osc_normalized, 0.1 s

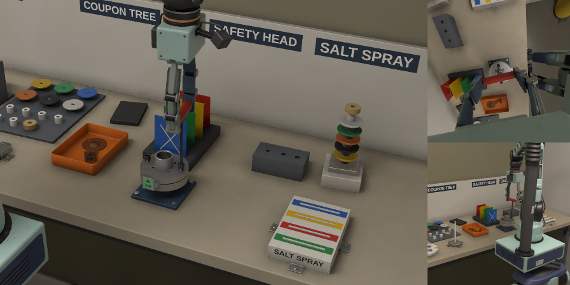R 400 -208 192, 1 0 -100, -100 -9 -1, 78. Base. Camera -578 -643 775, 80 30 -52, 37 -93 3

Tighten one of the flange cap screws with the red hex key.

[0.002, -0.004, -0.003, 0.000, 0.000, 0.000, 0.01, 0.000, 0.000, 0.000]
